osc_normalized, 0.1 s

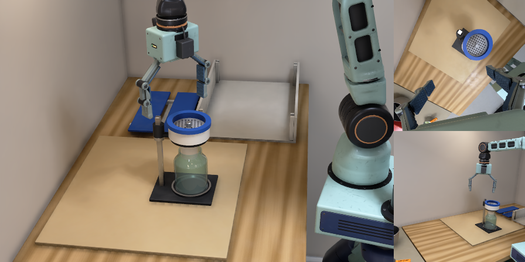R 416 191 297, 0 1 -100, -48 -87 -1, 138. Camera -86 1321 913, 33 -81 -48, -93 -36 -3

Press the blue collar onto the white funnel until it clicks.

[0.000, 0.012, -0.006, 0.000, 0.000, 0.000, -1.00]
